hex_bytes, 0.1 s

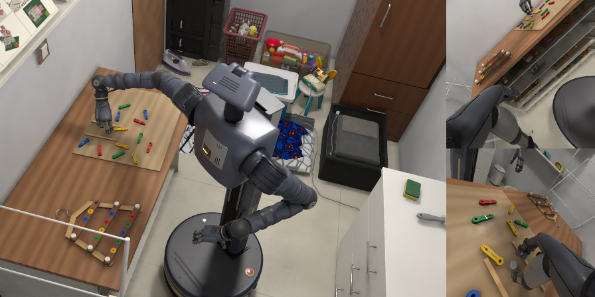R -382 1573 1483, 0 100 0, 27 0 -96, 28, tips 15 25 124, 24 68 125, 6 68 125, -10 40 66, -22 39 60. L 128 1587 898, 0 100 0, 94 0 -35, 96, tips 15 12 123, 21 -106 124, 4 -106 125, -13 -107 122, -28 -104 102. Base. Camera 1622, 8 74 66, 99 -11 0

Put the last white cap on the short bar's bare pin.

800800800800800800B5B800800800800800800800800800800800800800800800800800800800800800000800800800800800800800800800800800800800800800800800800
